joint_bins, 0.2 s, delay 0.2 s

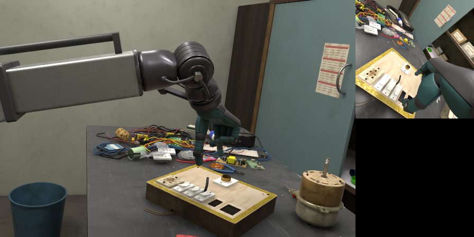R joints 51 103 193 23 -74 -45, 571 -525 909, -1 -6 -100, 99 -14 0, 43, tips 15 5 122, 15 89 122, 6 36 86, -8 32 78, -18 32 70. Torso joints 457. Camera -120 -817 1158, 85 48 -23, 51 -86 10

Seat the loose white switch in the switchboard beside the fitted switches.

done
